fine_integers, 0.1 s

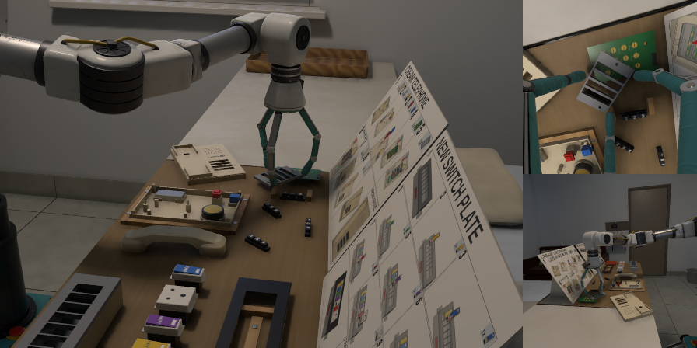R 690 81 812, 0 3 -100, 72 -69 -2, 82, tips 0 -48 199, 41 24 199, -41 24 200. Camera 809 -1050 1295, -13 91 -40, 99 15 2
69043,8124,81234,-28592,-12240,-171,8227,0,-4781,19934,4109,2378,19914,-4090,2381,19967

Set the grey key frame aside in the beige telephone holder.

68993,8159,80816,-28597,-12239,-166,8266,0,-4825,19936,4135,2404,19916,-4117,2407,19970
